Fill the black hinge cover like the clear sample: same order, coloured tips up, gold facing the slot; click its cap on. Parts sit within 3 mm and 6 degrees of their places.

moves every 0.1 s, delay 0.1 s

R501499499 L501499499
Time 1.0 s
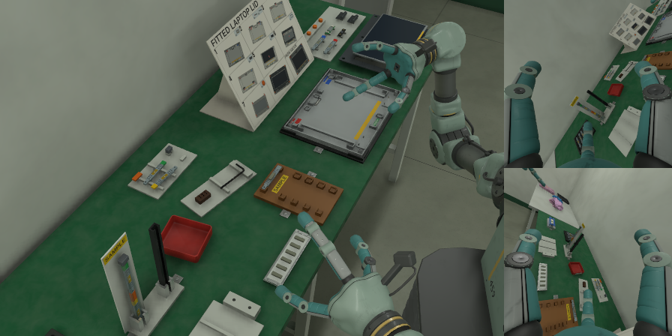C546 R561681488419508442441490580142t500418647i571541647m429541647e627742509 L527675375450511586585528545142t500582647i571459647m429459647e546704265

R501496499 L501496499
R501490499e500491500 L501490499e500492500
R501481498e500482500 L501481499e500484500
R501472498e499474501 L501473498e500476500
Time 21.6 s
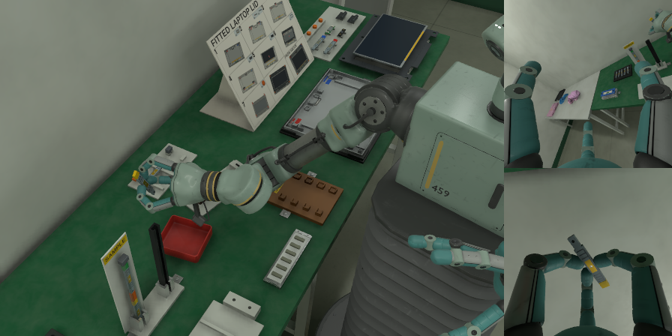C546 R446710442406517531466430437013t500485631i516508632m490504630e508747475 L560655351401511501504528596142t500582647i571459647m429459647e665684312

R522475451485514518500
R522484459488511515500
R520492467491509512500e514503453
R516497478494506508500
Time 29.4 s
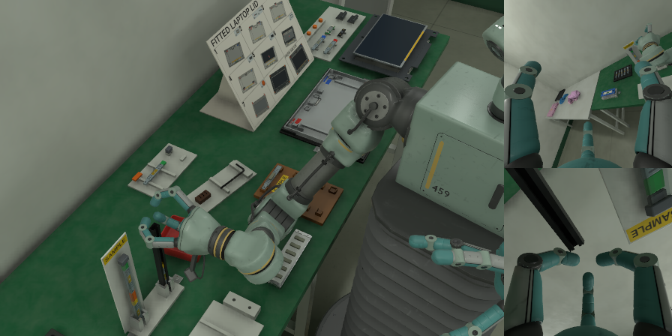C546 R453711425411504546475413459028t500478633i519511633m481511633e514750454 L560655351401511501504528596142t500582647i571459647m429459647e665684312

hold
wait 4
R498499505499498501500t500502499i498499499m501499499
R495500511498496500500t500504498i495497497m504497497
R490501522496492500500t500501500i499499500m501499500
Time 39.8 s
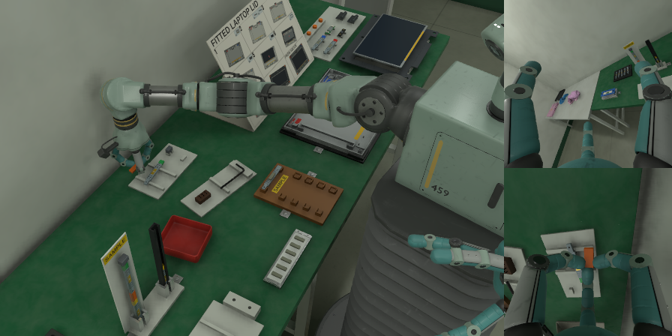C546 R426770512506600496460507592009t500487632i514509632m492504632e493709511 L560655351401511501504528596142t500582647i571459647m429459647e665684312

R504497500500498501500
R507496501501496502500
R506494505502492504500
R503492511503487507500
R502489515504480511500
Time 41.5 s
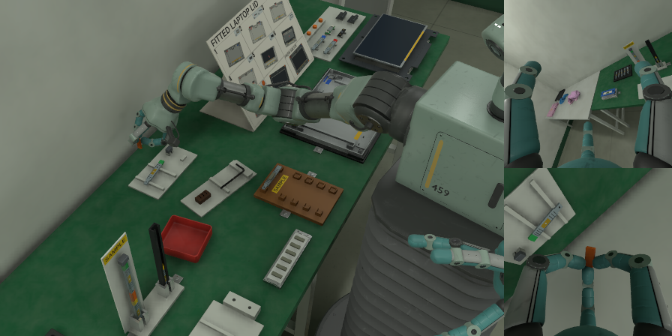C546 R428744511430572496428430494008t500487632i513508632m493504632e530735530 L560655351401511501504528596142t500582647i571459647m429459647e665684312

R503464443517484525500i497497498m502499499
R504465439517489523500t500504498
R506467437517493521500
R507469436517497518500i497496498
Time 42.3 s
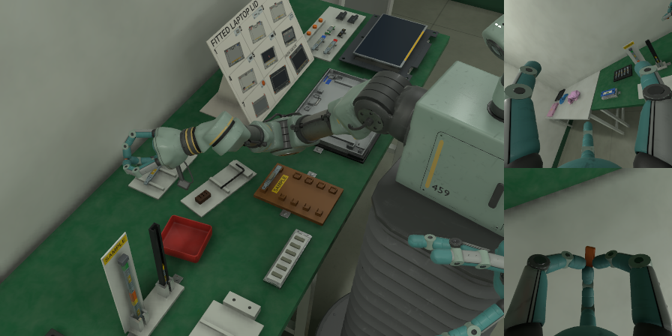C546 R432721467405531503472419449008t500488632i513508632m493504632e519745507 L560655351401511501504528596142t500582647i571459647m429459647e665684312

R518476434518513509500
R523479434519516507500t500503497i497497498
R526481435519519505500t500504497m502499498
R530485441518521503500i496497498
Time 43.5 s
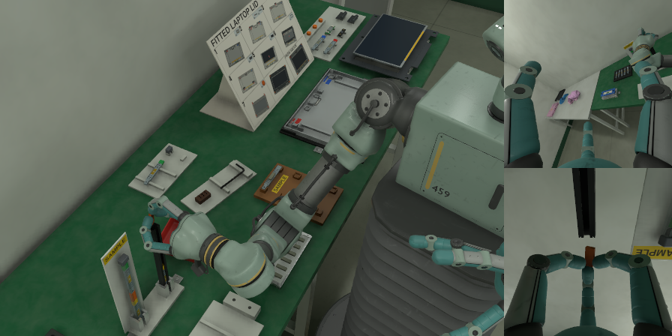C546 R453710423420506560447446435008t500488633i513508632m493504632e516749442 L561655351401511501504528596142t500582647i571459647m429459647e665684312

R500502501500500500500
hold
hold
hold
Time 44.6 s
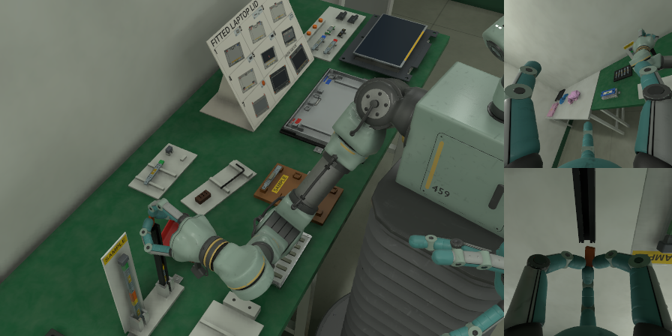C546 R453711424420506560447446435008t500488633i513508632m493504632e517749443 L561655351401511501504528596142t500582647i571459647m429459647e665684312

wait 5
R501499501501503499500
R501499501503506498500
R501500500504508498500
R501500500504508498500
R501500500504508498500
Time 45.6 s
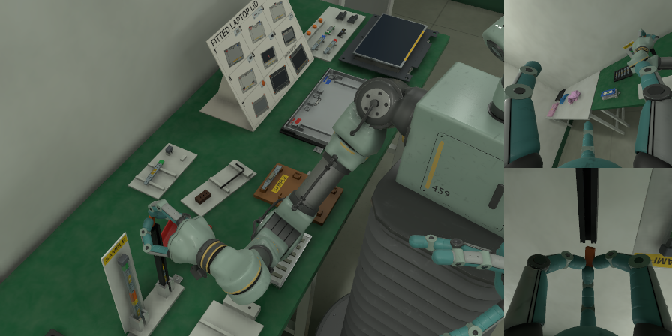C546 R453712424425505566441450437008t500488633i513508632m493504632e517748439 L561655351401511501504528596142t500582647i571459647m429459647e665684312

R501500500503507497500e505497485
R501500501502505498500
hold
hold
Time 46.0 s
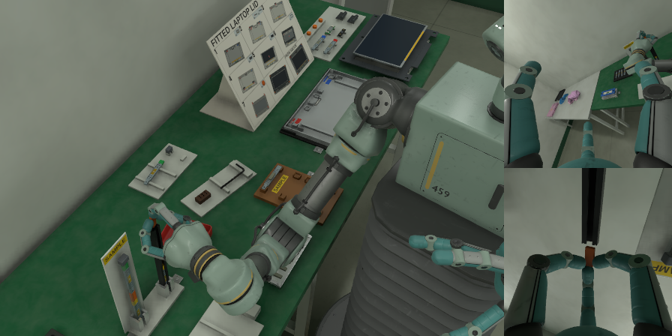C546 R454712423430505572435454440008t500488633i513508632m493504632e518747435 L561655351401511501504528596142t500582647i571459647m429459647e665684312

hold
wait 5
Ri499498499m500499499
hold
R500499501500499500500
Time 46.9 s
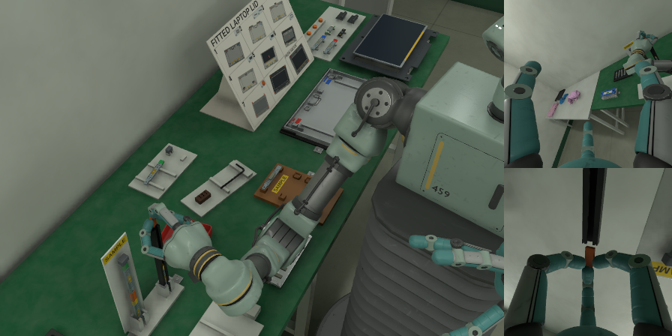C546 R454712423430505572435454440008t500488633i513508632m493503632e519747435 L561655351401511501504528596142t500582647i571459647m429459647e665684312

hold
R500500501
R500501501
hold
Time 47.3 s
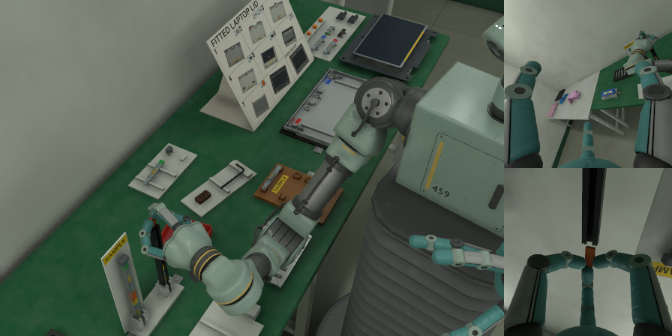C546 R453712423430504571435454439008t500488632i513508632m493503632e518747436 L561655351401511501504528596142t500582647i571459647m429459647e665684312

R501502502
R501502502
R501503501
R500503501
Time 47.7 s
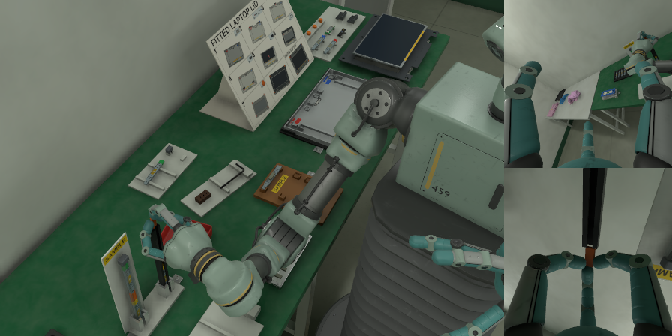C546 R454713424430505571435454439008t500488632i513508632m493503632e519748436 L561655351401511501504528596142t500582647i571459647m429459647e665684312

R500504501
R500504501
R501504501
R501503501
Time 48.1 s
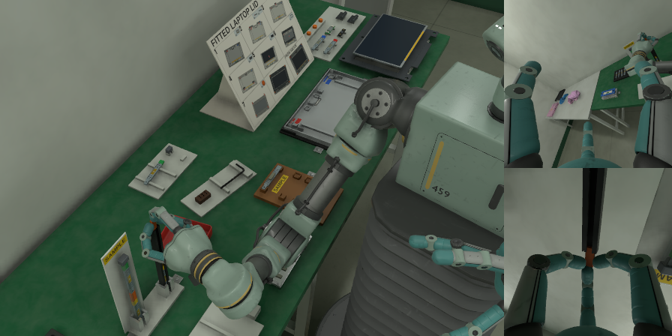C546 R453715423430504571435454439008t500488632i513508632m493503632e520749436 L561655351401511501504528596142t500582647i571459647m429459647e665684312

hold
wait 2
Rt500502498m501500500
Rt500501499i499499500
R500498501t500499500i501500500m499500500
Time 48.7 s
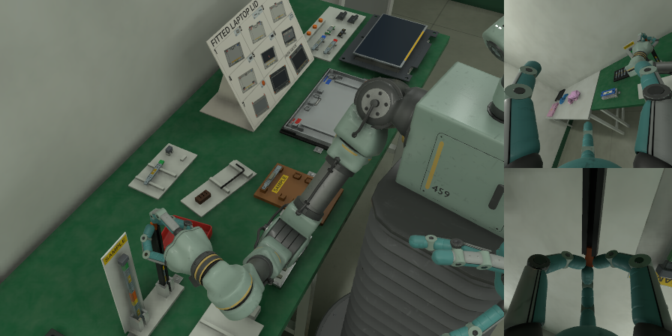C546 R454716423430505571435454439008t500488632i513508632m493503632e520749437 L561655351401511501504528596142t500582647i571459647m429459647e665684312

Rt500498500i502501500m498501500
Rt500496500i503502500m496502500
Rt500495500i504502500m496503500
Rm493505500
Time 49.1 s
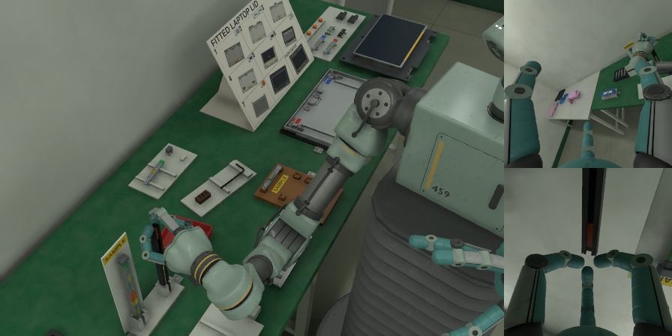C546 R453716423430505571435454439015t500484633i516510633m490505632e520749437 L561655351401511501504528596142t500582647i571459647m429459647e665684312

Rt500497500i500499500m494504501
Ri499499500
hold
Rm499501500
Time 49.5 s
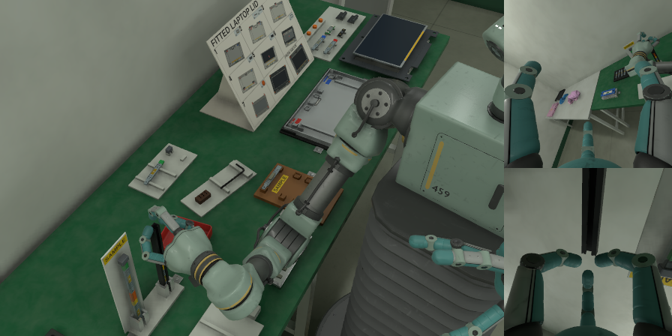C546 R453716423430505571435454439022t500481632i516509633m484509632e520749437 L561655351401511501504528596142t500582647i571459647m429459647e665684312

hold
R500498502
R500497502
R501496501
R502495500
R503495498
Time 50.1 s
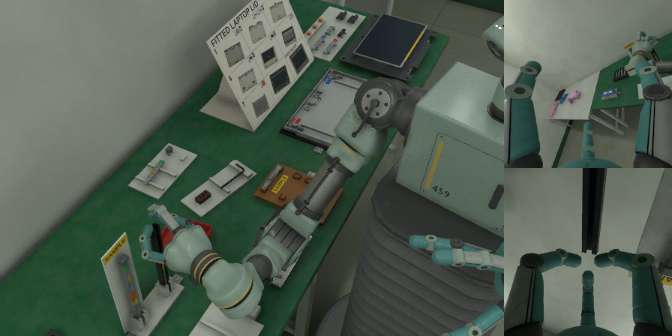C546 R454715423430505571435454439022t500481633i516509633m484509632e520748436 L561655351401511501504528596142t500582647i571459647m429459647e665684312

R503496499
R502497500
hold
hold
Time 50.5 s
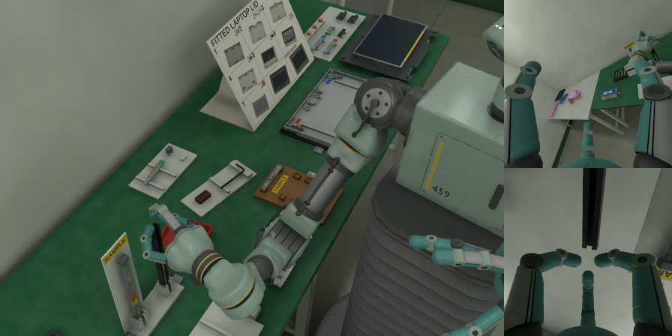C546 R454714423430505571435454439022t500481633i516509633m484509632e520748436 L561655351401511501504528596142t500582647i571459647m429459647e665684312

hold
R499496504498500499500t500497500i503502500m496502500
R498492508496501497500
R495484517491502495500t500497500
R493478526487503492500
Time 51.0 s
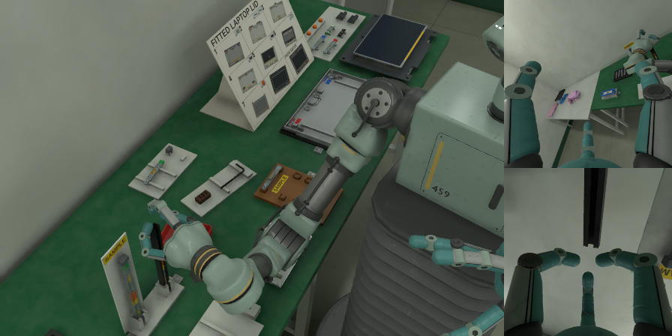C546 R453712425431510571433453442028t500478633i519511633m481511632e519747434 L561655351401511501504528596142t500582647i571459647m429459647e665684312

R489472539481503490500e488481482
R486470549477504488500
R484473558475504488500
R483479563474504489500e475465483
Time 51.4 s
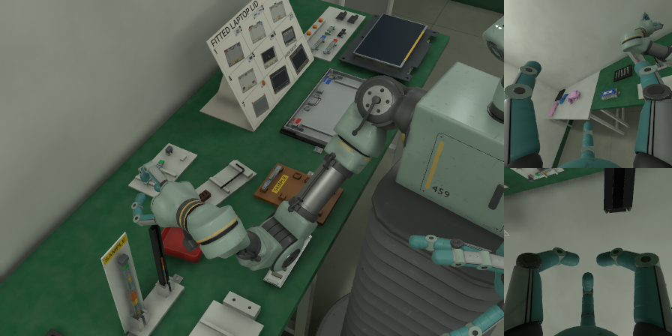C546 R448703441438538568424450458029t500477633i519511633m480511632e513738428 L561655351401511501504528596142t500582647i571459647m429459647e665684312

R482488566474504490500e473465491
R482496567474504492500
R483504568475504493500
R484512567475504494500
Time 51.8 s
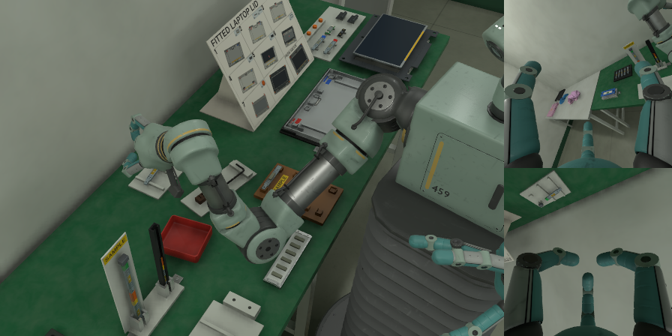C546 R442701464447565554416450478030t500477633i519511633m480511632e503726427 L560655351401511501504528596142t500582647i571459647m429459647e665684312

R485520565477505494500
R486526562478506495500
R488532559480507495500
R489537555481507496500e482493534
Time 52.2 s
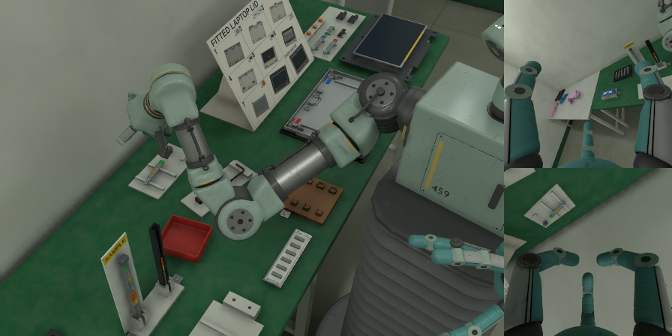C546 R436711486455582537412453498030t500477633i519511633m480511632e493717435 L560655351401511501504528596142t500582647i571459647m429459647e665684312

R491543550482507496500e486500536
R493548546483508496500e491505536
R495553541485509495500e495510534
R496556536487510495500e500515532
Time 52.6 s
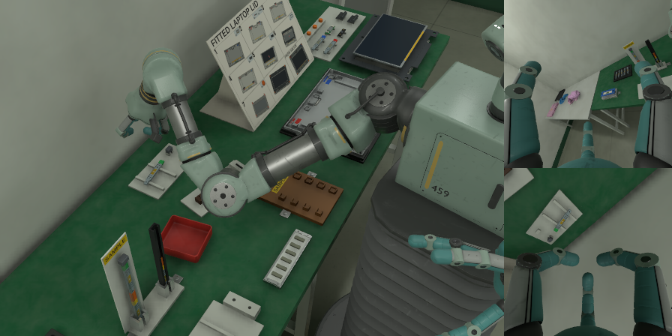C546 R432729503464591522410460517030t500477633i519511633m480511632e489718447 L560655351401511501504528596142t500582647i571459647m429459647e665684312

R498560529489510495500e504520529
R500562524490511495500e508522525
R503561518492510495500e511524521
R504558512493510496500e513524517
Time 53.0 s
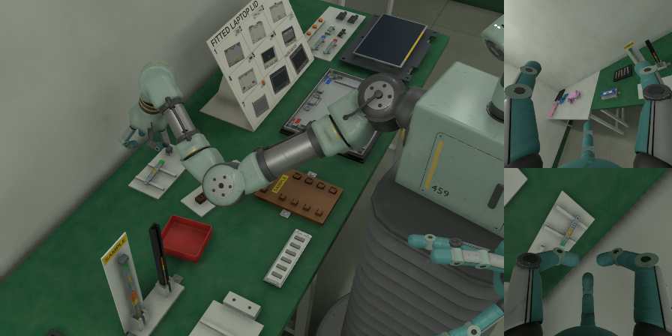C546 R432752512473595514411470533030t500477633i519511633m480511632e490725457 L560655351401511501504528596142t500582647i571459647m429459647e665684312

R504550507495508497500
R504541503497507497500
R504529501498505498500
R503519500
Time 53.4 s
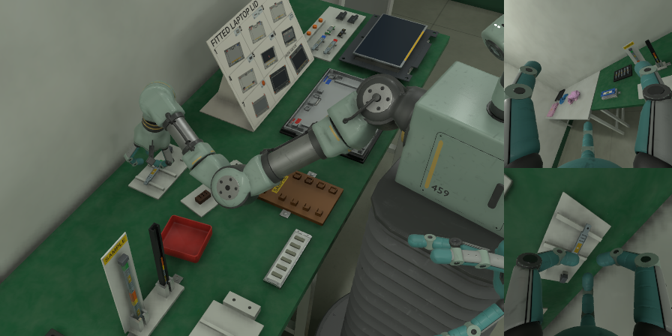C546 R433768514478597511413475543030t500477633i519511633m480511632e494732461 L560655351401511501504528596142t500582647i571459647m429459647e665684312

R502510501
R501505500
R501501500500500500500
R501500500
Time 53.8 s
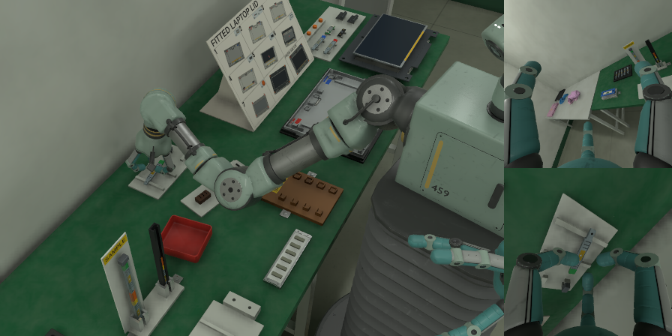C546 R433772514478597511413476544030t500477633i519511633m480511632e496734462 L560655351401511501504528596142t500582647i571459647m429459647e665684312

hold
R501499500
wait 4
R502498500
R502498499
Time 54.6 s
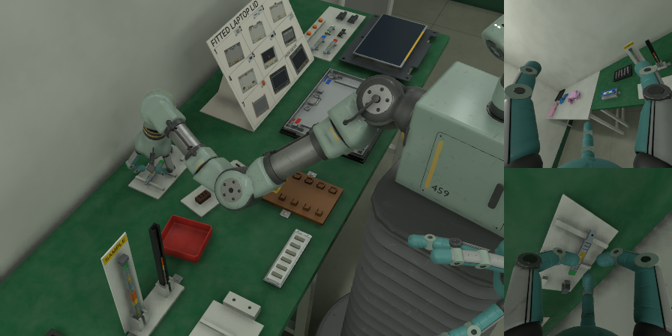C546 R433772514478597511413476544030t500477633i519511633m480511632e496734462 L560655351401511501504528596142t500582647i571459647m429459647e665684312

hold
hold
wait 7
R501500501500498500500
R501502501500497500500
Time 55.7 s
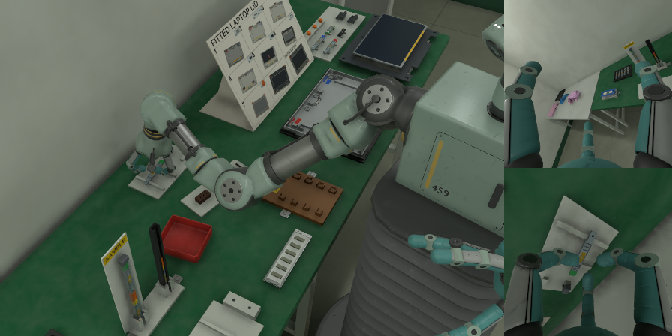C546 R433772513478597511413476544030t500477633i519511633m480511632e496734462 L560655351401511501504528596142t500582647i571459647m429459647e665684312

R501504502500495500500
R501505502500495500500
R501505502500495500500
R501505501500496500500
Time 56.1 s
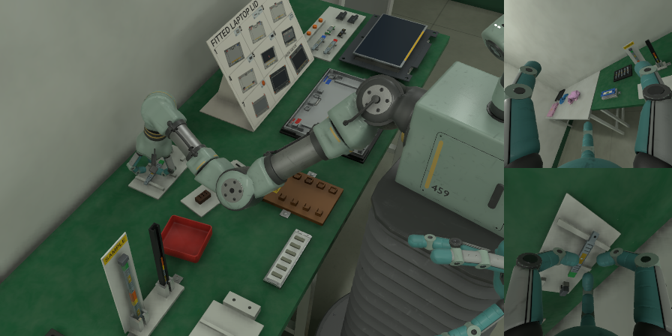C546 R433774514478597510411476539030t500477633i519511633m480511632e497735463 L560655351401511501504528596142t500582647i571459647m429459647e665684312

R501505500
R501505500
R501505499
R501504500
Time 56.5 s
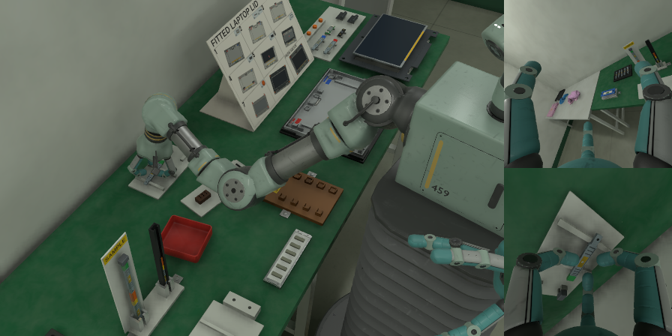C546 R433776514478597509410476536030t500477633i519511633m480511632e498736464 L560655351401511501504528596142t500582647i571459647m429459647e665684312

R501503500
R501502501
R501502500
R502502500
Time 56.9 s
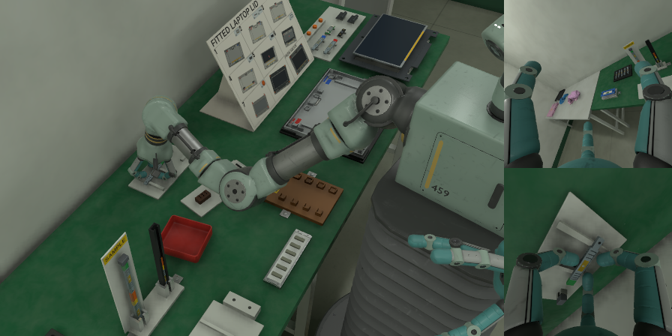C546 R433778514478597509410476536030t500477633i519511633m480511632e498737465 L560655351401511501504528596142t500582647i571459647m429459647e665684312

hold
R501500500
R501500500
hold
R501501500t500504500i497498500m503499500
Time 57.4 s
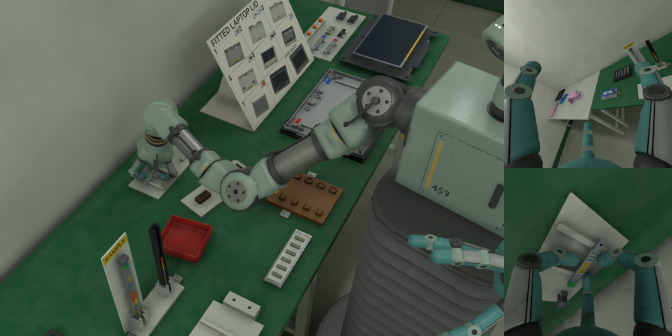C546 R433779514478597509410476536029t500478632i519511633m480511632e498737465 L560655351401511501504528596142t500582647i571459647m429459647e665684312

Rt500506500i496497500m504498500
R501499500
Rt500504500i496497500m504497500
Rt500498500i500500499m504497500
Rm504497500
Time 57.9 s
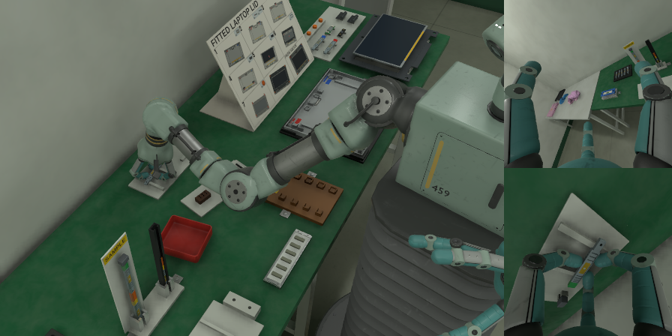C546 R433779514478597509410476536020t500483633i516509633m484510633e498737465 L560655351401511501504528596142t500582647i571459647m429459647e665684312

Ri501500500m505497500
hold
Rm505497500
Rt500502500i498499499m502498498
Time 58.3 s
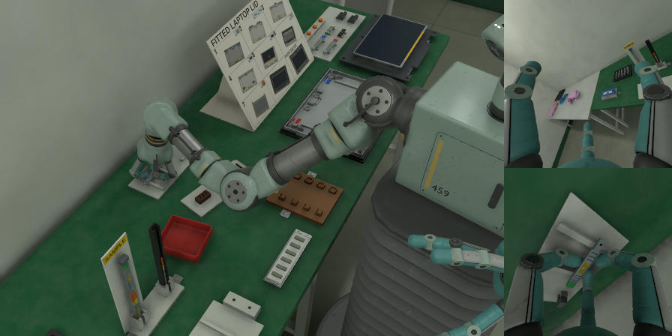C546 R433779514478597509410476536019t500480632i516509633m488507633e498737465 L560655351401511501504528596142t500582647i571459647m429459647e665684312

Rt500504498i495498497m503497496
R501497500t500505498i493497496m505496495
R501494501i495497497m504497497
R501489501t500505498m504496498
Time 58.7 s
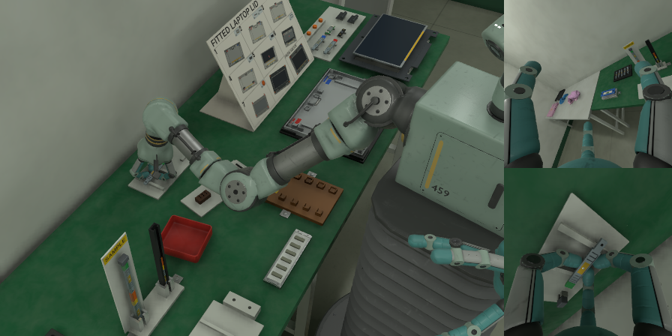C546 R433779514478597509410476536013t500482632i512508630m491506631e498737465 L560655351401511501504528596142t500582647i571459647m429459647e665684312

R501485501t500506498i499498500
R501483500t500506497
R501482500i499497500
R501484500
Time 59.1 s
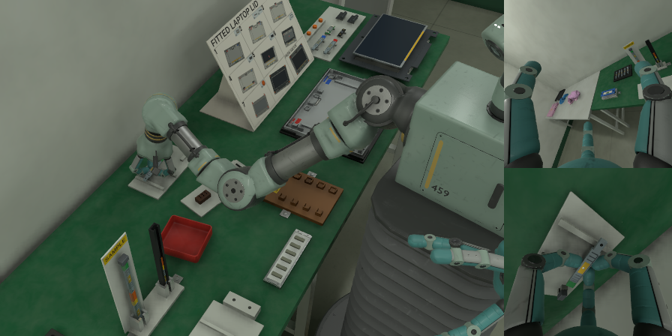C546 R433774514478597509410476536012t500482632i512508631m491507632e496735463 L560655351401511501504528596142t500582647i571459647m429459647e665684312

R501487500
R501491500m502494497
hold
hold
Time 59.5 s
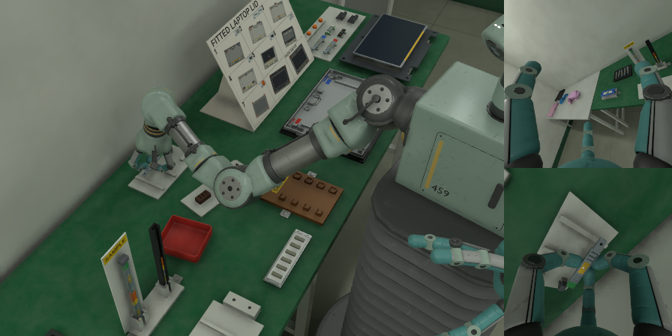C546 R433770514478597509410476536012t500482632i511507631m491507632e495733463 L560655351401511501504528596142t500582647i571459647m429459647e665684312

hold
R502494499500499500500
R502487498501497501500
R503475495502495502500
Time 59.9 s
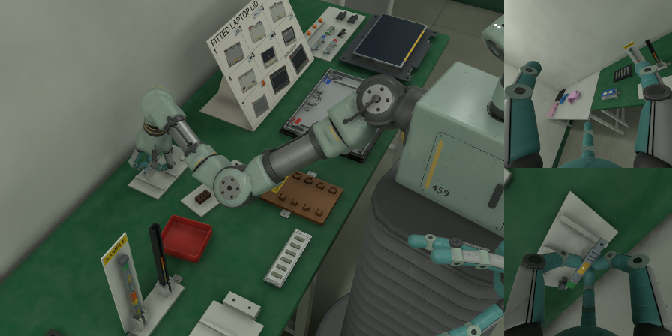C546 R433769514478597509410476535012t500482632i511507631m491506632e495732462 L560655351401511501504528596142t500582647i571459647m429459647e665684312

R504464492503492503500
R506451487504489504500i500497499m501494498
R508442482506487505500
R509437477509485505500e494482471
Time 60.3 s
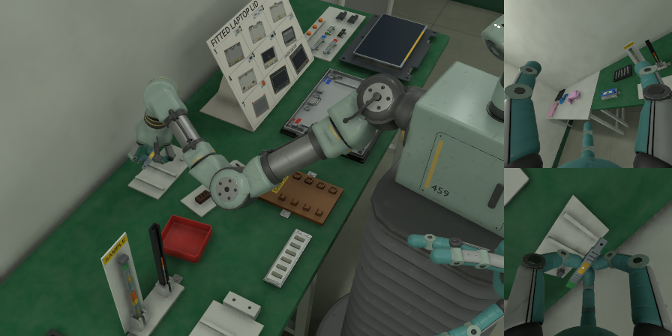C546 R434756510473596510408471524012t500482632i512507631m491506632e492727455 L560655351401511501504528596142t500582647i571459647m429459647e665684312

R509436472511484505500e497484470
R509438466514484505500
R510440462515485505500
R510443457517485505500
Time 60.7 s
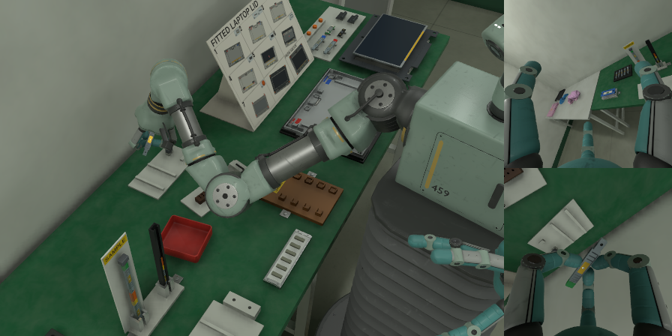C546 R437734500463591518407462501012t500482632i512507631m491506632e492722443 L560655351401511501504528596142t500582647i571459647m429459647e665684312

R511446454518485505500
R511450450521485504500e516499462
R511454446522485504500t500506495i501496499e520502461
R511459443524485505500e524510466
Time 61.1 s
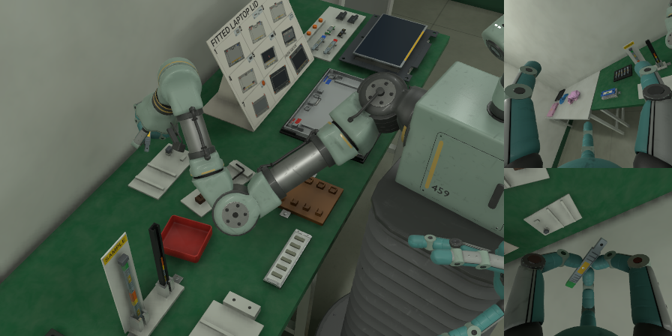C546 R441715483453583531412460475012t500482632i512507631m491506632e497720430 L560655351401511501504528596142t500582647i571459647m429459647e665684312

R511463440526485506500
R512469438529486506500
R512475436530486507500
R512482436531486508500
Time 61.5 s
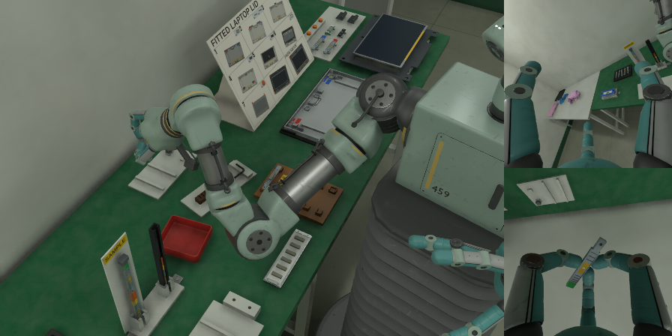C546 R444701462441565547422467447013t500482631i512506631m491506632e506728423 L560655351401511501504528596142t500582647i571459647m429459647e665684312

R511490437531486510500
R510498441531486512500e518536526
R510505446530487513500e513534534
R509510454527487513500e509530539
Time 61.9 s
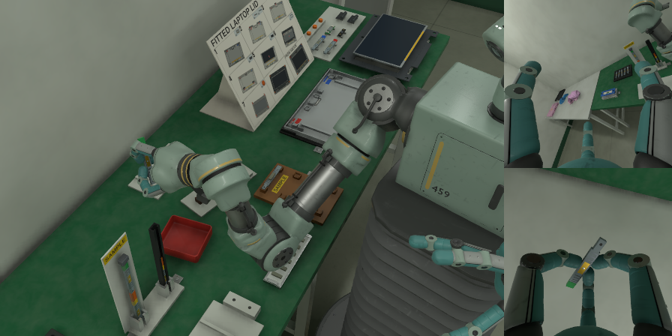C546 R448697439425536555436483425013t500482631i512506631m491506632e513741431 L561655351401511501504528596142t500582647i571459647m429459647e665684312

R508515461523488513500e506524539
R506516470518490512500
R504515478514492510500
R503512486510494507500
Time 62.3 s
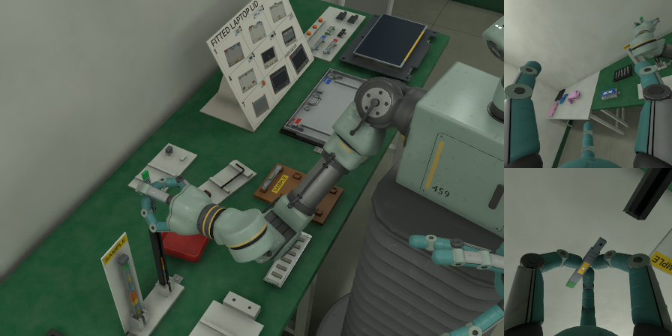C546 R451702425414508551449496414013t500482631i512506631m491506632e515748444 L561655351401511501504528596142t500582647i571459647m429459647e665684312

R502509492506495505500
R501506497503497502500
R500503500
R500501501
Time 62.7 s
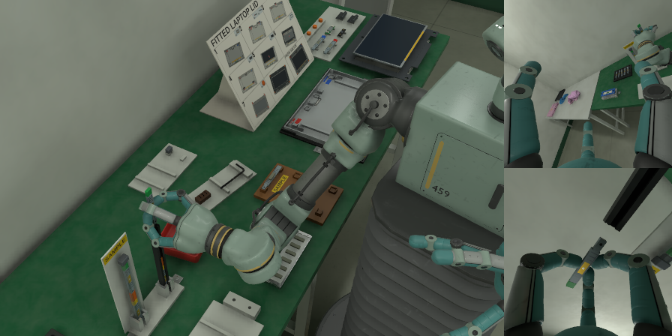C546 R451705422411499546454500411013t500482631i512506631m491506632e515750448 L560655351401511501504528596142t500582647i571459647m429459647e665684312

R501501501
hold
hold
hold
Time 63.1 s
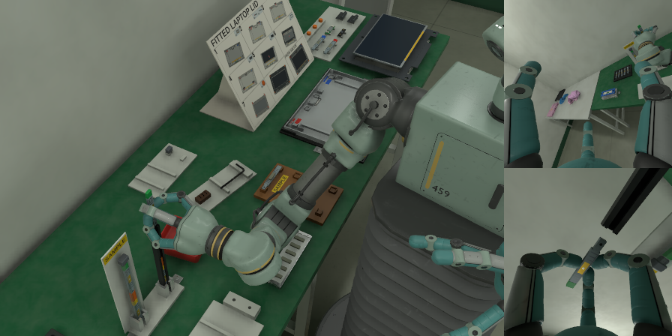C546 R451706422411499546454501411013t500482631i512506631m491506632e516750448 L561655351401511501504528596142t500582647i571459647m429459647e665684312

R500499501
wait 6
R500500502
R500501502500500501500
R499502503500499501500
R499502503500498502500
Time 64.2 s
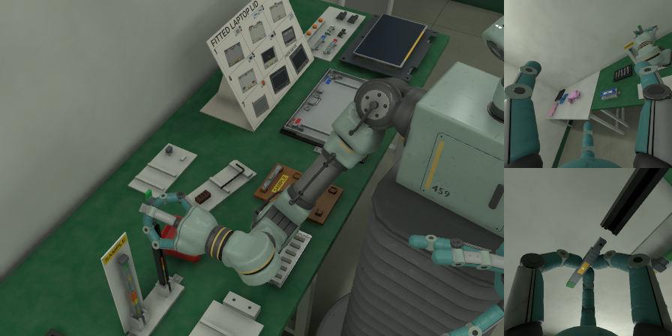C546 R451706422411499546454500411013t500482631i512506631m491506632e516750449 L561655351401511501504528596142t500582647i571459647m429459647e665684312

R499502503
R500502502
R500502501
R500502501
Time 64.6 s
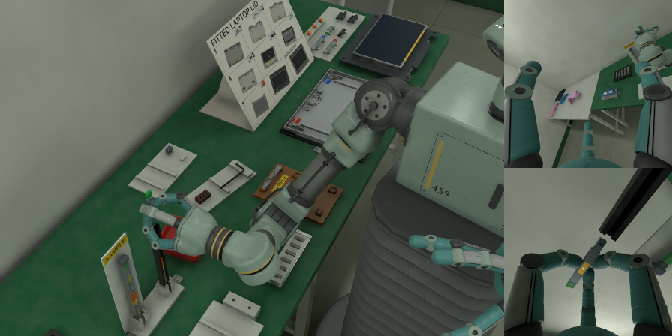C546 R451708423410497544456500410013t500482631i512506631m491506632e516751451 L560655351401511501504528596142t500582647i571459647m429459647e665684312

R500502501
R501503501
R501503501
R501504501
